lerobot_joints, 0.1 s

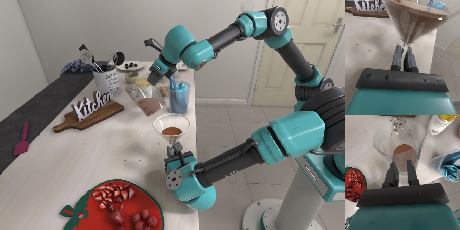R joints -27 48 68 -54 61 75, 803 -46 242, 52 -27 -81, -46 -89 0, 22. L joints 11 50 75 79 70 51, 743 174 64, 35 -94 -3, -94 -35 0, 9. Camera 749 722 572, -2 -84 -54, -100 3 -2
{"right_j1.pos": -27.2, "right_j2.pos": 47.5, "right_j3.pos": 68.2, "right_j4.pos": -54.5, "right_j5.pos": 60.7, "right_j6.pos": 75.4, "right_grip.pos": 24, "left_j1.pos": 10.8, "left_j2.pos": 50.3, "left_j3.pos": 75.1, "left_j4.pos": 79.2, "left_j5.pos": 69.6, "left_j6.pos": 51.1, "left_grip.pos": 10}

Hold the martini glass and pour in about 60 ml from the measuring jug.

{"right_j1.pos": -25.5, "right_j2.pos": 48.8, "right_j3.pos": 74.0, "right_j4.pos": -62.5, "right_j5.pos": 56.5, "right_j6.pos": 85.6, "right_grip.pos": 18, "left_j1.pos": 10.8, "left_j2.pos": 50.4, "left_j3.pos": 75.1, "left_j4.pos": 79.1, "left_j5.pos": 69.6, "left_j6.pos": 50.8, "left_grip.pos": 7}
